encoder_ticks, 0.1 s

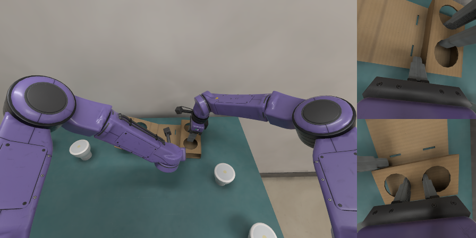R joints 104 14 50 72 110 61 -62, 580 -48 42, 2 21 -98, 100 -5 1, 34. L joints 114 6 41 110 37 52 114, 502 16 21, 57 -11 -81, -3 -99 11, 0. Torso joints 785. Base. Camera 128 2 641, 68 1 -73, 2 -100 0
3233,2205,2620,2871,3304,2744,1338,34,3350,2117,2512,3305,2464,2644,3343,0,785,0,0,2048

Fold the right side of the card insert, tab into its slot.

3226,2219,2630,2876,3314,2733,1336,25,3352,2119,2514,3306,2476,2640,3335,0,785,0,0,2048
